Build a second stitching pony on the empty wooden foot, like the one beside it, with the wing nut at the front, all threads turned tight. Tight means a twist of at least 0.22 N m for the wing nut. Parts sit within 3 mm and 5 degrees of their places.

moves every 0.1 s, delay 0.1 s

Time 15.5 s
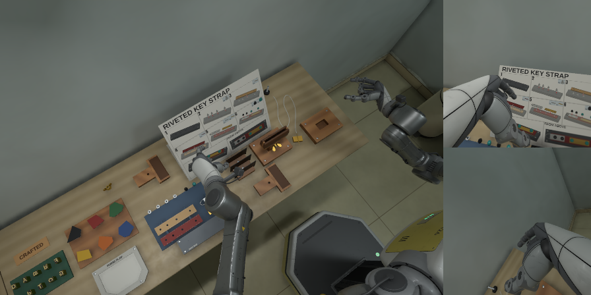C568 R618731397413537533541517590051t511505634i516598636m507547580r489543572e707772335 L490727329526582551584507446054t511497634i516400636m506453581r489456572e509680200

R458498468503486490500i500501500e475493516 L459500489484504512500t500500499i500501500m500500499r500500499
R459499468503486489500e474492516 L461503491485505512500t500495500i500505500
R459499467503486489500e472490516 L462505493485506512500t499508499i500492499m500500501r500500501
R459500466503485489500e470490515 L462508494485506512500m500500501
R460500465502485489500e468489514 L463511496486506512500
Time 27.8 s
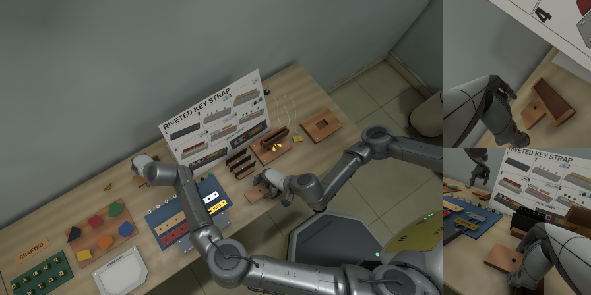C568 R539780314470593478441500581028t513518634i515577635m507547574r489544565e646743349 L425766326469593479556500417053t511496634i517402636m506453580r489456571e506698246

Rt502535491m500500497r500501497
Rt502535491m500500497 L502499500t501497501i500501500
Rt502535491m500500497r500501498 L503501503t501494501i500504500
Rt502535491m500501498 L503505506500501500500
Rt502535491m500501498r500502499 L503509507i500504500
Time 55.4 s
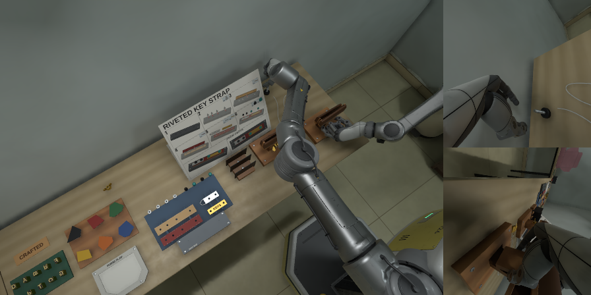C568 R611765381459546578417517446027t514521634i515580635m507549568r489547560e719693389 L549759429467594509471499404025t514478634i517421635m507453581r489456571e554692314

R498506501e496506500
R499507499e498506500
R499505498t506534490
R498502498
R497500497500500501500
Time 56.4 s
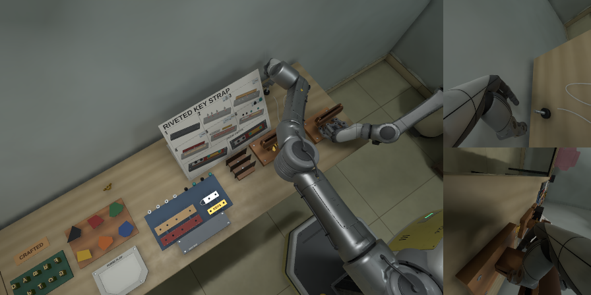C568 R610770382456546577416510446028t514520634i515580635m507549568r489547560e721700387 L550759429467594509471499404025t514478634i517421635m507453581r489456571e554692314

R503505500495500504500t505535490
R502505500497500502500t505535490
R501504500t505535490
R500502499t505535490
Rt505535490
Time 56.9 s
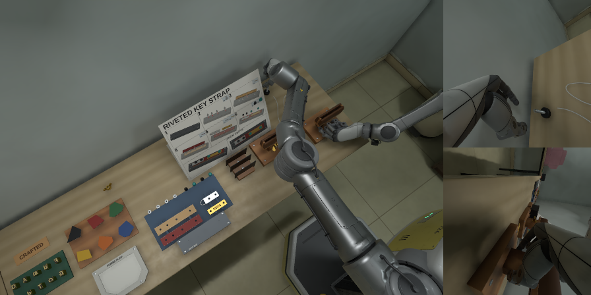C568 R611773382454548574416502446027t514520634i515580635m507549568r489547560e725703385 L549759429467594509471499404025t514478634i517421635m507453581r489456571e554692314

Rt505535490
Rt505535490
Rt505535490
Rt503527493i504475493
Rt501509499i501491499
Rt500499500i500501500
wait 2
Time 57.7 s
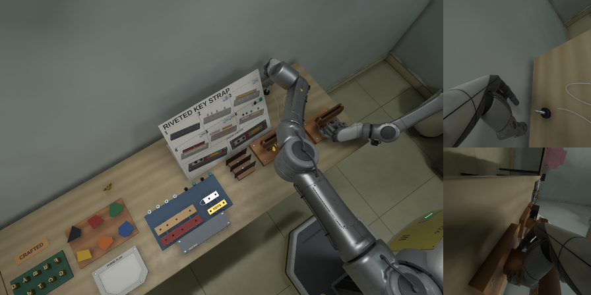C568 R611773382454549574416502446030t513519634i515582635m507549568r489547560e725703385 L549759429467594509471499404025t514478634i517421635m507453581r489456571e554692314

Rt500500499i500501500
Rt500498500i500502500
Rt499494500i501506500m500499503r500498503
Rt499492500i501509500m500499507r500497507
Rt499495500i501506500m500498508r500497507
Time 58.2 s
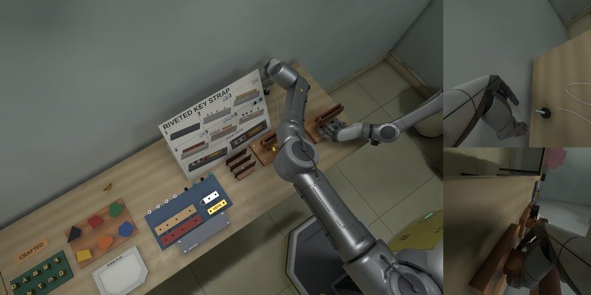C568 R611773382454549574416502446039t512513634i515588635m507547571r489545563e725703385 L549759429467594509471499404025t514478634i517421635m507453581r489456571e554692314

Ri501502500m500499507r500499506
Rm500500505r500500504
R500499498t500501500r500500503
R503497493m500501502
R507495487
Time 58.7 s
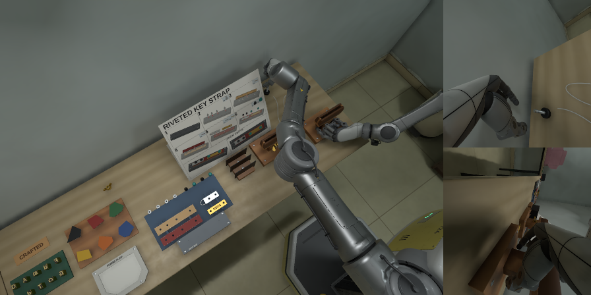C568 R611773381454549574416502446041t512511634i516590635m507547579r489544571e725703385 L549759429467594509471499404025t514478634i517421635m507453581r489456571e554692314

R513491479r500500501e507494500
R516489475e508495499
R511491482e506497499
hold
hold
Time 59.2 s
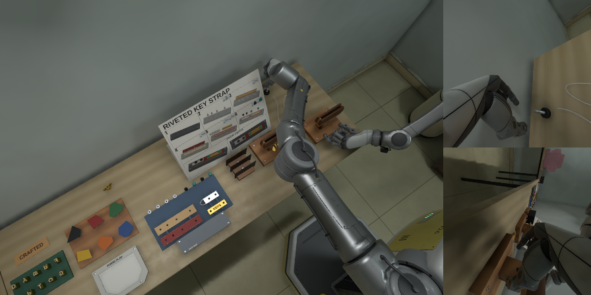C568 R617769373454549574416502446041t512512634i516590635m507547580r489544571e728701385 L549759429467594509471499404025t514478634i517421635m507453581r489456571e554692314

hold
hold
hold
L503501497501500500500t501496500i500503500
L506505497t501495500i500505500
L506510497t501495500
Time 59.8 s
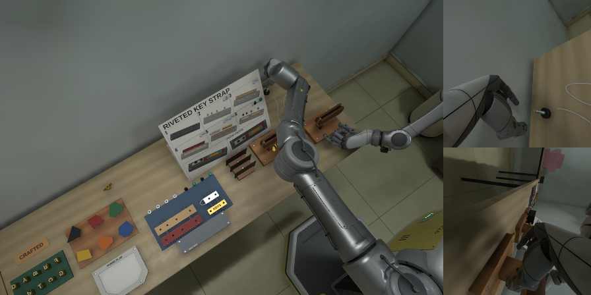C568 R617770373454549574416502446041t512512634i516590635m507547580r489544571e728702385 L550760429467594510471500404021t514475634i517423635m507453581r489456571e553692314

L506513497501500500500t501496500i500505500
L504515497t500496500i499505500
L503514497i499505500
L502513497t501496500i500505500
L502512497t501496500i501506500
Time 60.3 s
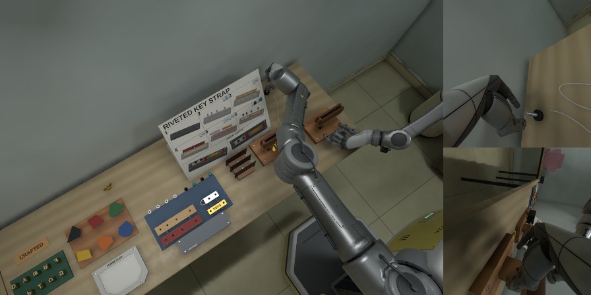C568 R617770373454549574416502446041t512512634i516590635m507547580r489544571e728702385 L552767429467594510471500404013t515470634i516430636m507453581r489456571e555698314

L500509498i501506500
L500506498t501496500i501506500
Lt500496500i500505500
Lt500496500i500505500
Lt500496500i500506500
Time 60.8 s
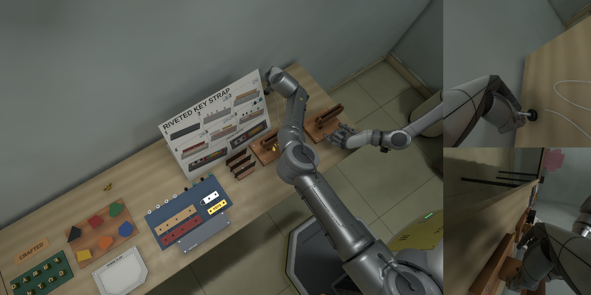C568 R617770373454549574416502446041t512512634i516590635m507547580r489544571e728702385 L552771429467594510471500404001t516463634i517439636m507453581r489456571e557700314

Lt501496500i501506500
Lt500499500i501504499
Lt500496499i501506498m500500499
Lt501491497i501508497m500500496r500500497
Lt501489497i500504498
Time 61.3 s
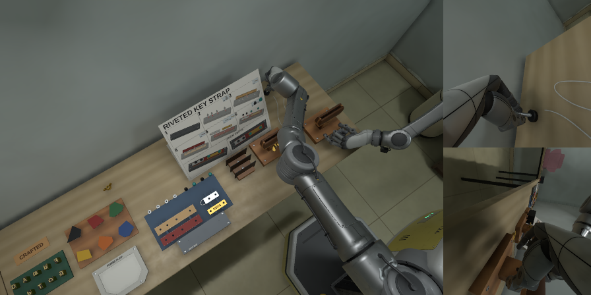C568 R617770373454549574416502446041t512512634i516590635m507547580r489544571e728702385 L552771429467594510471500404000t516464635i518445635m507453579r489456570e557700314

R500498499i500498500 L500497497t501490497m500500496r500500497
R500490500498501501500 L501486495m500500497r500500497
R501483502496502501500t500507500i500491500m500500499r500500498 L502473493
R507486502491505501500t500501500i499500500m499500500r500499500 L502462490502501496500i501503498m500500497r500500497e478476491
R513495502487508502500t500504500i500496500r500500499 L503459486503502490500e472475487
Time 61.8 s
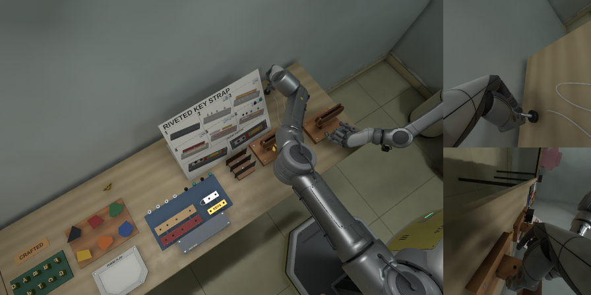C568 R618765374456553572414498449035t513515634i516585635m507547579r489544570e731698384 L553762427469594511471502404000t516464635i518445635m507453574r489456565e550694311

R517498502485510503500t500498500i500504500r500500501 L503462483504504486500m500500497r500499497e469480481
R517496502484510503500 L505466481506505484500i500503498m500500497
R517494502484510502500 L506469480507506483500
R516493501484510502500t500499500 L508470479508506483500m500499498r500499498
R514491501485510502500 L510469478509507484500
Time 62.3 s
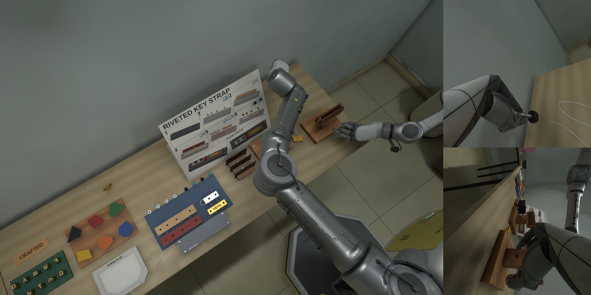C568 R628764375465571561407481469038t512513634i516588635m506547580r489544571e742694380 L557744419496597524465521409000t516464635i518445635m507452570r489455562e532687298

R512490501485510502500 L512470476510507484500
R509489501484510502500 L513470474511507485500
R506488501484510503500e508486497 L513471473511507485500
R504486502485510503500 L514470471512507486500e480502471
R502485502485510502500 L514470470513507486500e482504471
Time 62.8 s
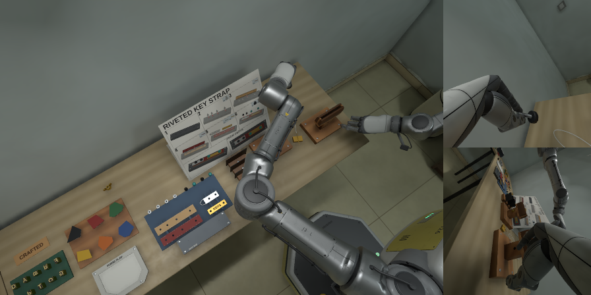C568 R632759376471585544404471493039t512513634i516588635m506547580r489544571e748688377 L565728407524588541463548420000t516464635i518445635m507452569r489455561e519688281

R499484501484510502500 L514470467513507487500e483506469
R496483502484510502500 L515470465514506487500e485515468
R494482502485510502500 L515470463514506488500e488528467
R492480503485510503500 L515470461515506488500e492538467
R490480503485510503500 L514470459515505489500e496543467
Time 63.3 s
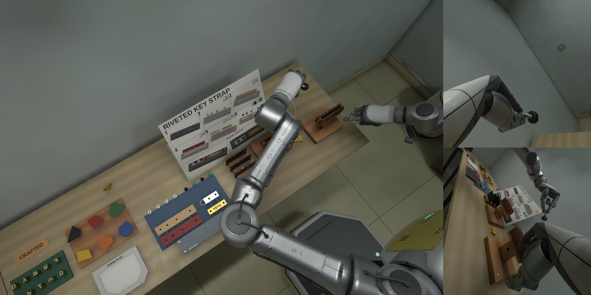C568 R630751376474594522407469520039t512513634i516588635m506547580r489544571e748680377 L573711390546568557468573439000t516464635i518445635m507452569r489455561e511699263

R488479504484510502500 L512470458515504490500e501548468
R486477504484509502500 L510471460514503492500e505546471
R484477505485510503500 L508474464513502493500t503490497i500502499m500500499r500499500e507541476
R483476505485510503500 L507478472510501495500e507530484
R482475505485510502500 L507483481507501496500e507522491
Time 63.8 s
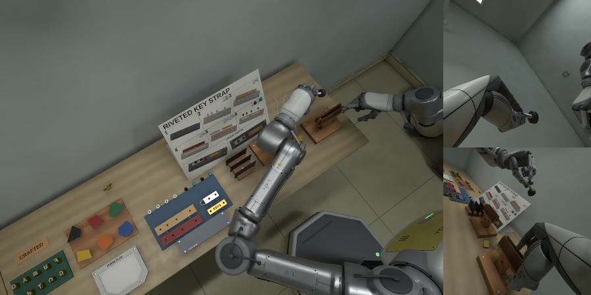C568 R623739378471596498414475545039t512513634i516588635m506547580r489544571e744673379 L577697372556547568476588459000t516463634i518445635m507452569r489454561e513719249

R481473506485510502500 L506490490504501497500e505513498
R480472506484510502500 L503496496
R480471507484510503500
R480469506485510503500
R480468505485510502500 Lt503490497
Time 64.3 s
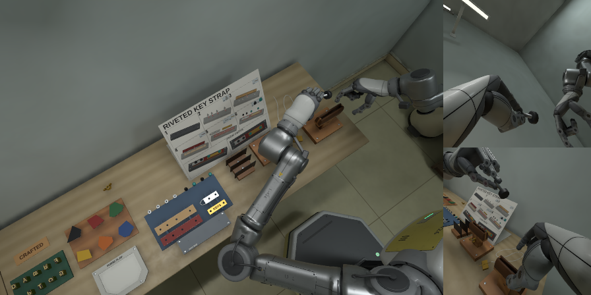C568 R612724381465590476425488565039t512513634i516588635m506547580r489544571e736664381 L578694369558543569478590462000t516463634i518445635m507452568r489454561e514723248

R481467505485510502500
R482464505485510502500
R483461505485510503500e486477499
R485458504485510503500
R488457503485510502500 Lt503490497
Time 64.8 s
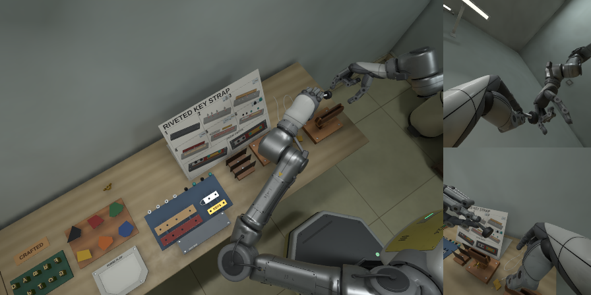C568 R602705384455579459438506579039t512513634i516588635m506547580r489544571e730652381 L578694369558543569478590462000t516463634i518444636m507452568r489454561e514722248

R491464501486509502500 Lt503490497
R493474498487508502500 Lt503490497
R494487496491506501500 Lt503490497
R494496495495504501500 Lt503490497
R496500496 Lt503491497
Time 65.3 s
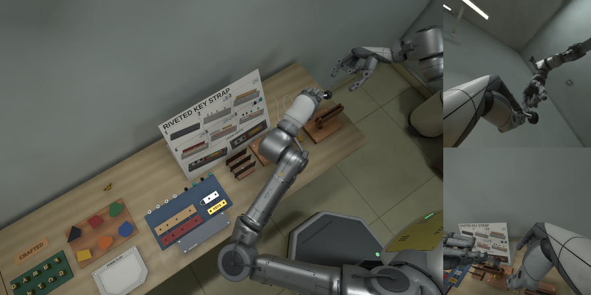C568 R597693383447569450448520583039t512513634i516588635m506547580r489544571e727647380 L578694369558543569478590462000t516463634i518444636m507452568r489454561e514722248

R499500498499500500500 Lt503491497
Lt503490497
Lt503490497
Lt503490497
Lt503490497
L502499499t503490497
R501500499 L503499500t503490497
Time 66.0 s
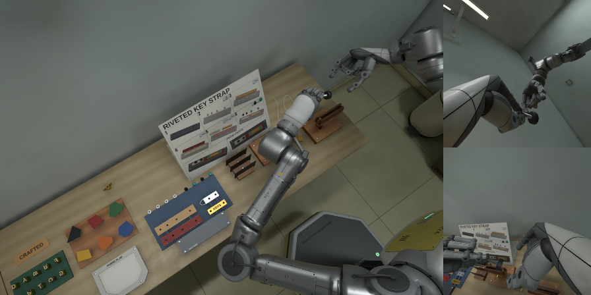C568 R597693383447568450448521583039t512513634i516588635m506547580r489544571e727647380 L578694369558543569478590462000t516463634i518444636m507452568r489454561e514723248

Lt503491497
Lt503491498
R500499499 Lt503491498
Lt503490498
R499500497500500501500t500502500i500496500 Lt503490497
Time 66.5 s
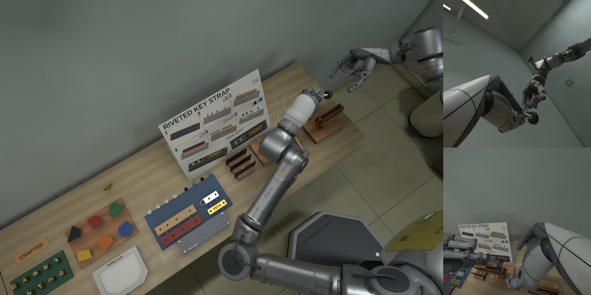C568 R597693383447568450448521583039t512513634i516588635m506547580r489544571e727647380 L578694370558543569478590462000t516463634i518444636m507452568r489454561e514723248

R496501495499500503500t501503500i500495500 Lt503490497
R493503493498501504500i500495500 Lt503490497
R491505491498501504500t500502500i500495500 Lt503491497
R490507489498500503500t500502500i500495500e490506505 Lt503491497
R490507489498500502500t500502500i500495500 Lt503491497
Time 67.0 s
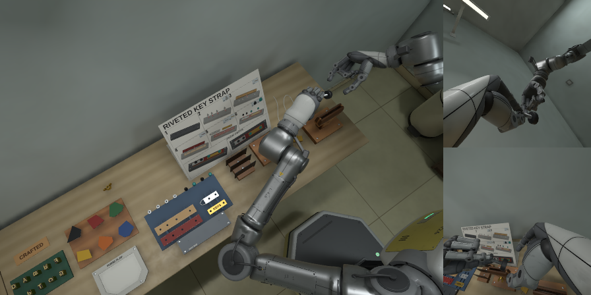C568 R593695379443564448448521583032t513516634i516581635m506547580r489544571e724650382 L578694370558543569478590462000t516463634i518444636m507452568r489454561e514723248

R490507490499500502500t501503500i500495500 Lt503491497
R492508491t501504500i500495500 Lt503491498
R494507492t501504500i500495500 Lt503491498
R495505494t501504500i500495500 Lt503490498
R497502496t501504500i500495500 Lt504490497i501503498
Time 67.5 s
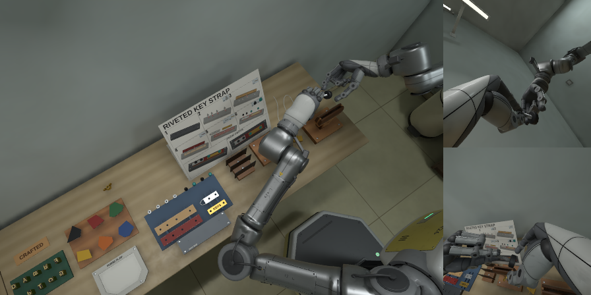C568 R588699375442562447448521583023t514521634i517575636m506547580r489544571e720654384 L578694370558543569478590462000t516463634i518444636m507452568r489454561e514723248

Rt501504500i500495500 Lt504490497
Rt501504500i500494500 Lt503491497
Rt501504500i500494500 Lt503491497i500504498
Rt501504500i500494500 Lt503491498
Rt500501500i500498499 Lt503491498i500503498
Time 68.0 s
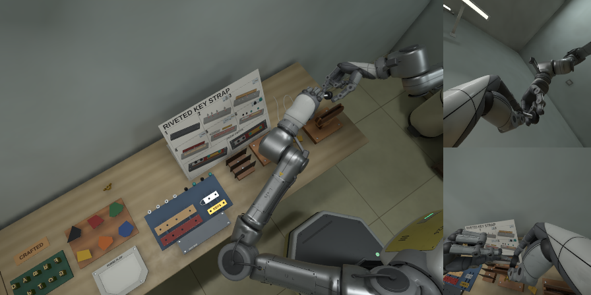C568 R588700375442562447447521583015t515526634i517568636m506547580r489544571e720655385 L578694370558543569478590462000t516463634i518444636m507452568r489454561e514723248

Rt500506499i500493498r500500499 Lt504490498
Rt501512497i502487495m501500497r500500497 Lt504490497
Rt502518496i503482494 Lt504490497
Rt501517496m500500497r500500497 Lt504490497
Rt501517496m500500497r500500497 Lt504491497
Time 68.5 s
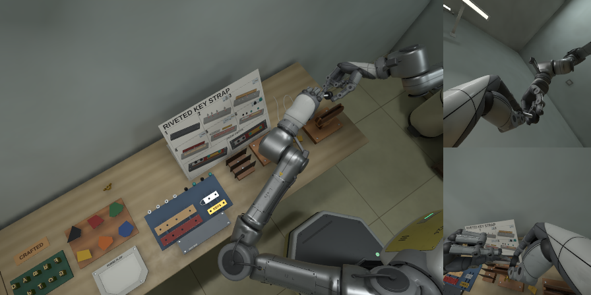C568 R588700375442562447448521583013t515528634i517566635m507548577r489544568e720655385 L578694370558543569478590462000t516463634i518444636m507452568r489454561e514723248

Rt501517495m500500497r500500497 Lt504491497
Rt501517495m500500497r500500497 Lt504491497
Rt501517496m500500497r500501497 Lt504491498
Rt501516496m500500497r500501497 Lt504491498
Rt501516496m500500497r500501497 Lt504491498
